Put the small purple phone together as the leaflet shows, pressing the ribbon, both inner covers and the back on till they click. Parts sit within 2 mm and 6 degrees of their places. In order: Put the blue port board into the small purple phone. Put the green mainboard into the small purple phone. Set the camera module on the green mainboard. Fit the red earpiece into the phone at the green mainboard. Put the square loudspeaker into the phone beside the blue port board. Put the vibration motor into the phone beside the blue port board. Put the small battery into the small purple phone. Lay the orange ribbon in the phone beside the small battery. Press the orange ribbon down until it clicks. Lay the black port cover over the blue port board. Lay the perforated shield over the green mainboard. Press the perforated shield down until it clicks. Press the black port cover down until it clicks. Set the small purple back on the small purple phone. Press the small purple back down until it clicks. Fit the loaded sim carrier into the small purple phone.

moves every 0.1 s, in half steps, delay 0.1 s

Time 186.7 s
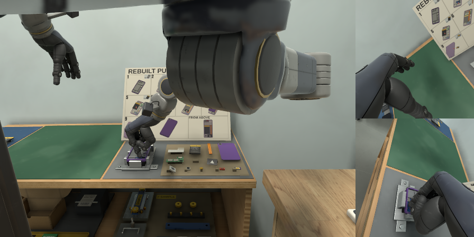C518 R468582413500600500408500538000t521544581i517547624m506544574r490540566l478539560e563522371 L417525426500600500494500400096t515512623i521394624m504394625r487393622l472396602e347500370

R503486498500502500500
R509486499500514500500i500502501e508480497
R512486499500530500500i500502501
R514488500500536500500
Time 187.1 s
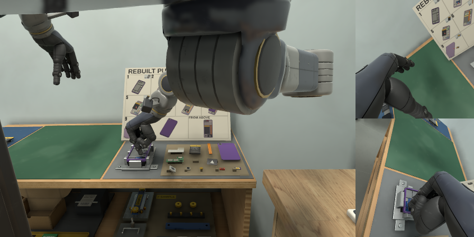C518 R469580413500600500410500543000t521544580i518546624m506544574r490540566l478539560e564519371 L417525426500600500494500400096t515512623i521394624m504394625r487393622l472396602e347500370

R519494499500536500500
R522498500500536500500
R519498499500536500500
R519498499500536500500e504502495
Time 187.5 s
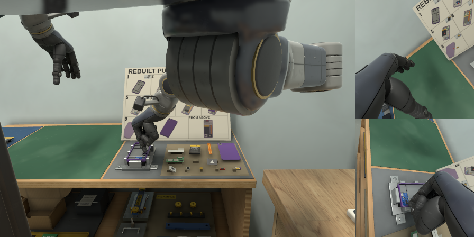C518 R473578413500600500425500566000t521544581i518548625m506544574r490540566l478539560e566517369 L417525426500600500494500400096t515512623i521394624m504394625r487393622l472396602e347500370

R519500499500536500500
R519502499499536498500
R519500499499536498500
R518500502502536499500
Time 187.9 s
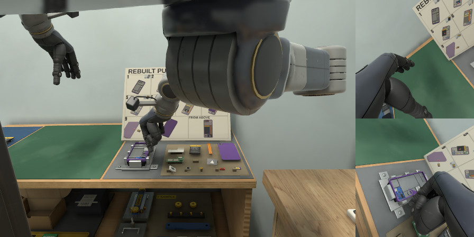C518 R477578413500600499446501584000t521544581i518548625m506544574r490540566l478539560e567519367 L417525426500600500494500400096t515512623i521394624m504394625r487393622l472396602e347500370

R519500499502536499500
R519500499500536500500e492512506
R519500499500536500500e491506508
R519502499500536500500
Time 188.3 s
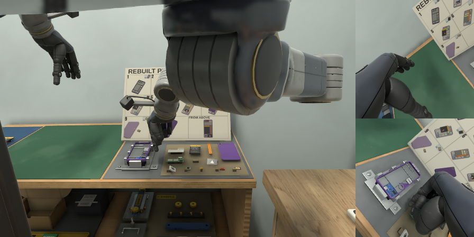C518 R482578414500600500471500596000t521544581i518548625m506544574r490540566l478539560e566523368 L417525426500600500494500400096t515512623i521394624m504394625r487393622l472396602e347500370

R519502499500536500500
R516500499499536498500
R512500499499534498500
R507500500502526499500
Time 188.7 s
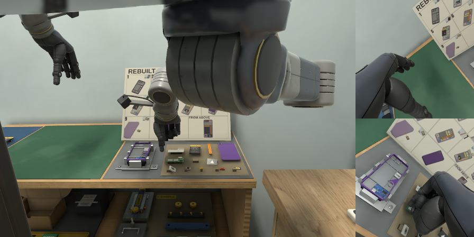C518 R486579414500600499499501600000t521544581i518548625m506544574r490540566l478539560e563526370 L417525426500600500494500400096t515512623i521394624m504394625r487393622l472396602e347500370

R504500499502514499500
R503498498500506500500
Re498492504
hold
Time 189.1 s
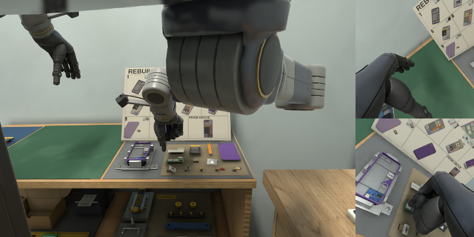C518 R487579415500600500512500599000t521544581i518548625m506544574r490540566l478539560e561527371 L417525426500600500494500400096t515512623i521394624m504394625r487393622l472396602e347500370

hold
hold
Rt500500507i498509502
Rt498492529i497527504
Rt496468542i497546502
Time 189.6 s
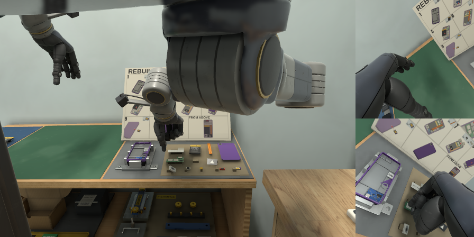C518 R487579414500600500512500599000t521544582i517549625m506544574r490540566l478539560e561526372 L417525426500600500494500400096t515512623i521394624m504394625r487393622l472396602e347500370

Rt495449533i499549497
Rt496454514i500535495l501500500
Rt498472500
hold
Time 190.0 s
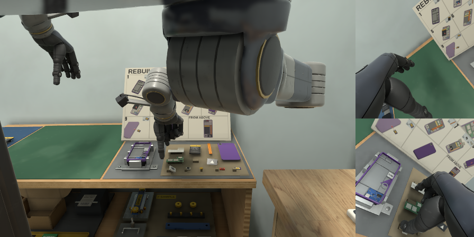C518 R487579414500600500512500599057t515499625i515598626m506544574r490540566l478539560e561526372 L417525426500600500494500400096t515512623i521394624m504394625r487393622l472396602e347500370

hold
hold
R502500499t500508501i500496501
R504502499t500515501i500489502
R509502499t500515498i500489501
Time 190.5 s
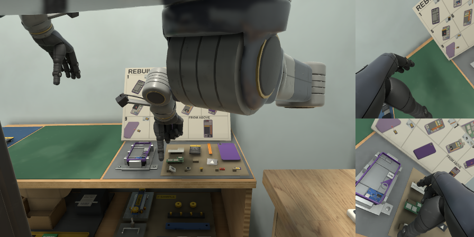C518 R487579414500600500512500599069t515490624i515604624m506544574r490540566l479539560e561526372 L417525426500600500494500400096t515512623i521394624m504394625r487393622l472396602e347500370

R510502501t500512493i500487495
R510504501t501512486i500489491
R512504499t501510485i501487483
R512504499t501511489i501489487
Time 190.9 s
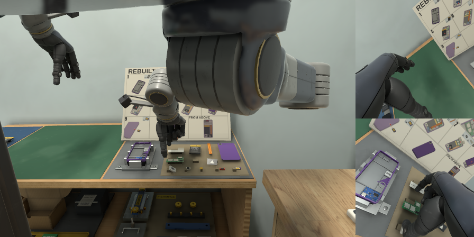C518 R489580415500600500512500599040t515510617i515586621m506544574r490540566l479539560e563527370 L417525426500600500494500400096t515512623i521394624m504394625r487393622l472396602e347500370

R510504501t501512495i501490492
R511506502i501490498
R512506499t501510500i501488500
R510506501t501506500i502489500
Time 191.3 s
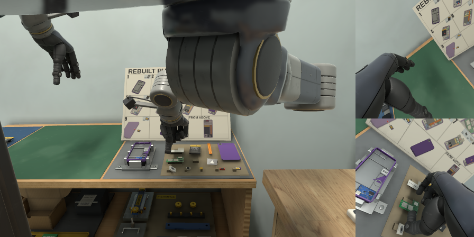C518 R491581416500600500512500599019t517523607i517572608m506544574r490540566l479539560e564527368 L417525426500600500494500400096t515512623i521394624m504394625r487393622l472396602e347500370

R510506501t501504500i501495500
R510506501t500504500i500497500
R509506499t500502498i501492497m500500499r500500499l500501499
R509508499499500498500t500498500i500499500m499500500r500499500l500501500
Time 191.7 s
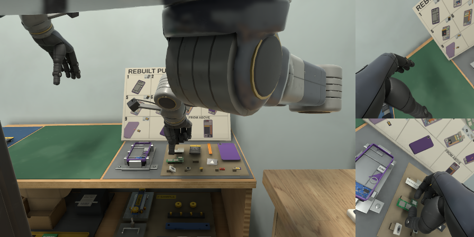C518 R493582416500600500512500599007t518530607i518563608m506543574r490540566l479539560e566528366 L417525426500600500494500400096t515512623i521394624m504394625r487393622l472396602e347500370

R507508500t500502498i500496498m500500499r500500499
R507506500t500501500i499503501m500500501r500500501
R507504500t500502500
R504502499
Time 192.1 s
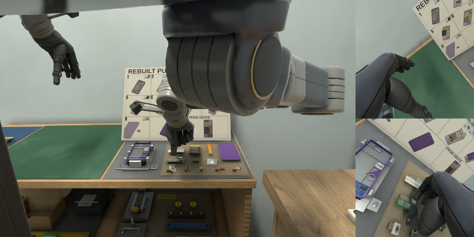C518 R495584416501600499512501599003t518532605i518559606m506543574r490540566l478540560e567528365 L417525426500600500494500400096t515512623i521394624m504394625r487393622l472396602e347500370

hold
R499500498
hold
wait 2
R501510497
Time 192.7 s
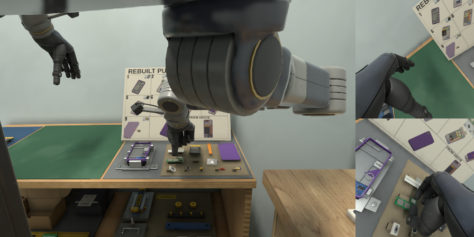C518 R496585417501600499512501599004t518533606i518561607m506543575r490540567l478540560e567528365 L417525426500600500494500400096t515512623i521394624m504394625r487393622l472396602e347500370

R501520497
R499522498e499508498
R500522500e497508499
R499518498501502502500e499508498
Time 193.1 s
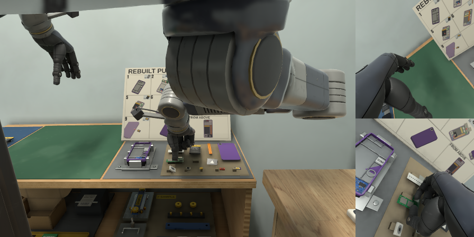C518 R496589417501600499512501599004t518533606i518561607m506543575r490540567l478540560e567530364 L417525426500600500494500400096t515512623i521394624m504394625r487393622l472396602e347500370

R501514497
R501508497500500500500
R502504499
hold
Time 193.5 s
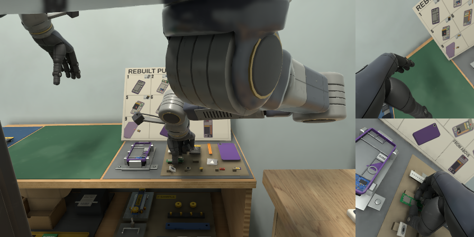C518 R496592417500600499513501599004t518533606i518561607m506543575r490540567l478540560e566531364 L417525426500600500494500400096t515512623i521394624m504394625r487393622l472396602e347500370

hold
Ri500501501
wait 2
Rt500504500i500497501
Rt500502500i500499500m500500499r500500499
Rt500503499i500497499m500500497r500500497l500500498
Rl501500497
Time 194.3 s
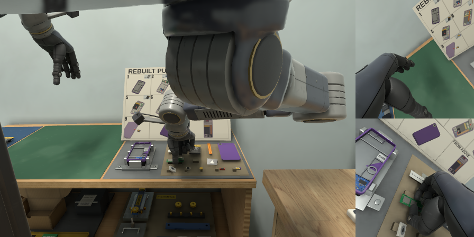C518 R496592417500600499513501599002t518534606i518560607m506543574r490540566l478540560e566531364 L417525426500600500494500400096t515512623i521394624m504394625r487393622l472396602e347500370

Rt500503498m500500497r500500497
Rt500503498i500498499m500500497r500500497l501501498
Rt500503499m500500497r500500497l500500498
Ri500497499m500500497r500500497l500500498
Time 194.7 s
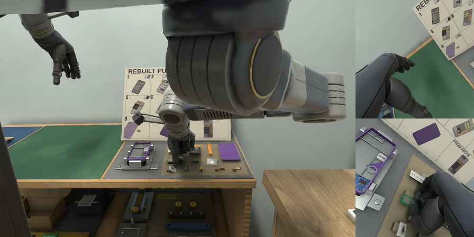C518 R496592417500600499513501599001t517535606i518559607m506544570r490540562l479540556e566531364 L417525426500600500494500400096t515512623i521394624m504394625r487393622l472396602e347500370

Rm500500497r500500497l500500498
Rt500504499m500500497l500501498
Rm500500497r500501498l500501498
R499498498
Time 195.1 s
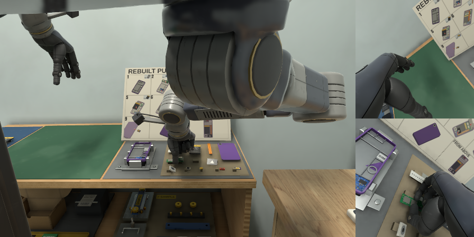C518 R496592417500600499513501599001t517535606i518559607m506544566r490540559l478541554e566531364 L417525426500600500494500400096t515512623i521394624m504394625r487393622l472396602e347500370

R499496498m500501498r500501498l500501498
R501494497
R501492497
R501488497t501504498i501496499r499502499
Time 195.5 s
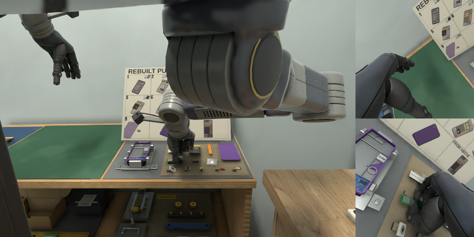C518 R496591416500600499513501599001t517536606i518559607m506544564r490541557l478542552e566531364 L417525426500600500494500400096t515512623i521394624m504394625r487393622l472396602e347500370

R499482498
R500478500
R501480497
R501486497
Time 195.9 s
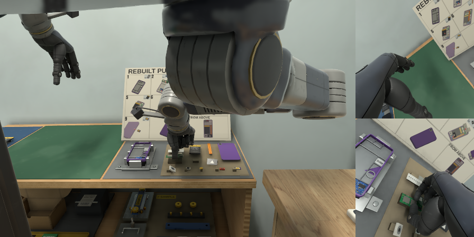C518 R496587417500600499513501599001t518536606i519558608m506545564r490543556l478542551e567530364 L417525426500600500494500400096t515512623i521394624m504394625r487393622l472396602e347500370

R502492499
R499496498
R499498498
hold
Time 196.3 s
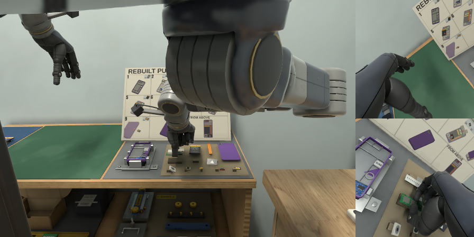C518 R496586417500600499513501599001t518536606i519558608m506545564r489543556l478542551e567529364 L417525426500600500494500400096t515512623i521394624m504394625r487393622l472396602e347500370

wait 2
R491490504499500503500
R481480510e487490520
R463476520501502504500e473490535
R449478529501502504500e459496544
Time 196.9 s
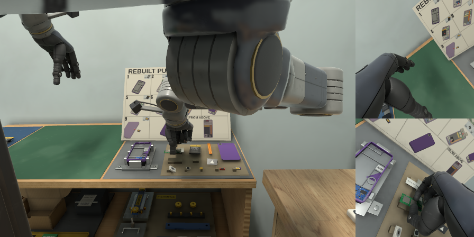C518 R493584418499600499513501599001t518536606i519558608m506545564r489543556l478542551e565528366 L417525426500600500494500400096t515512623i521394624m504394625r487393622l472396602e347500370

R439486535501500504500e449502546
R433494540501500504500e440506547
R431500541502502506500e438506544
R436506538e441508537
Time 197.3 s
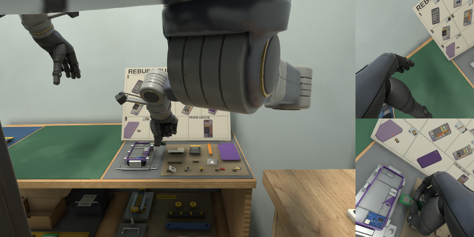C518 R480581426495600499513502599001t518536606i519558608m506545564r489543556l478542551e555528376 L417525426500600500494500400096t515512623i521394624m504394625r487393622l472396602e347500370

R449512529502500506500e454506525
R464516519e470512513
R482512509502500503500e482512505
R494508502e494506502
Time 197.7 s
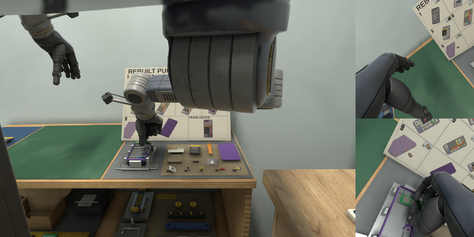C518 R468584433492600499514502599001t518536606i519558608m506545564r489543556l478542551e544530382 L417525426500600500494500400096t515512623i521394624m504394625r487393622l472396602e347500370

R499506498
R502506499
R502506499
R502504499
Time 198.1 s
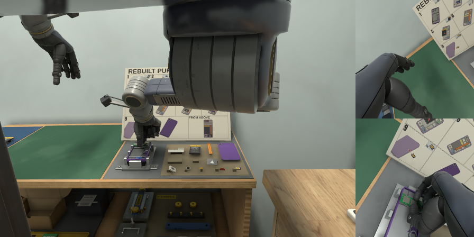C518 R467585434491600500514501599001t518536606i519558608m506545564r489543556l478542551e543531383 L417525426500600500494500400096t515512623i521394624m504394625r487393622l472396602e347500370

R502502499
hold
R504500499
R506498501i500496497
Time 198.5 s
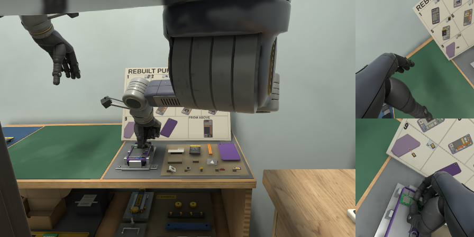C518 R467586434491600500514501599001t518536606i519558608m506545564r489543556l478542551e543531382 L417525426500600500494500400096t515512623i521394624m504394625r487393622l472396602e347500370

R503500501500500493500
R500502500500500486500
R499502498503500483500
R501500497507500488500
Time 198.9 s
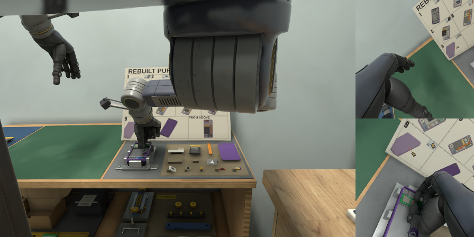C518 R468587434496600500514501599001t518535607i518558607m506545564r489543556l478542551e541531384 L417525426500600500494500400096t515512623i521394624m504394625r487393622l472396602e347500370

R501500497506500494500
hold
hold
hold
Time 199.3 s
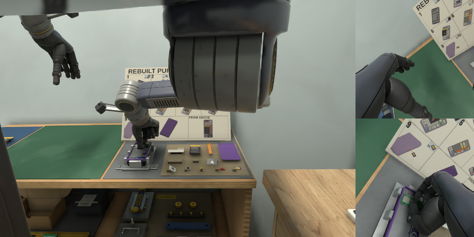C518 R468587435502600503514496599001t518535607i518558607m506545564r489543556l478542551e539530385 L417525426500600500494500400096t515512623i521394624m504394625r487393622l472396602e347500370

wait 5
Rt500502499i500498499
Rt500499500i500499500
Rt500498500i500502500
hold
hold
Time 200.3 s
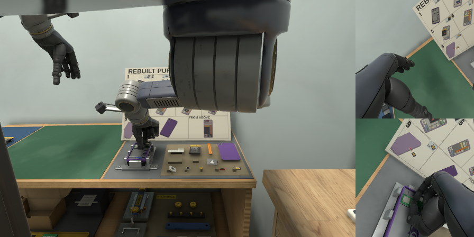C518 R468587435502600503514497599002t518535606i518558607m506545564r489543556l478542551e539530385 L417525426500600500494500400096t515512623i521394624m504394625r487393622l472396602e347500370

hold
hold
R501494497
R503488498
R505482497m500499504r500499502l501498502
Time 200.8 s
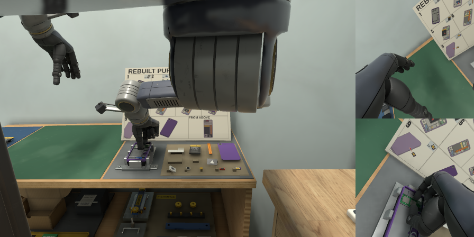C518 R468587434502600503514497599004t518534606i518560607m506545564r489543556l478542551e539530385 L417525426500600500494500400096t515512623i521394624m504394625r487393622l472396602e347500370

R514478493498500501500m500499507r500498506l500499503
R528474488498498501500m500499507r500500505l501498505e528484491
R547476483498496501500i500501501m500500506r500499503l500499503e549484480
R564482477497494502500m500500502r500500502l500500502e566488466
